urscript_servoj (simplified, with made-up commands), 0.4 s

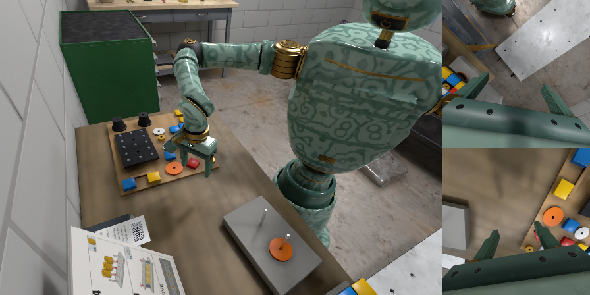R joints 96 73 -90 111 120 -104 -103, 453 -377 106, 1 0 -100, -11 -99 0, 73. L joints 104 58 -71 94 -144 144 159, 506 355 257, 0 0 -100, 0 100 0, 110. Torso joints 264. Base. Camera 882 -148 625, -70 -25 -67, -40 91 7
right: servoj([1.6838, 1.2719, -1.5723, 1.9308, 2.0921, -1.8150, -1.8035])
right: rq_move(86)
left: servoj([1.8068, 1.0176, -1.2410, 1.6454, -2.5160, 2.5212, 2.7835])
left: rq_move(0)
set_torso([0.264])
set_base([0.000, 0.000, 0.0000])

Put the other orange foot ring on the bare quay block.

right: servoj([1.5717, 1.4550, -1.5431, 1.8525, 2.0239, -1.6992, -2.2324])
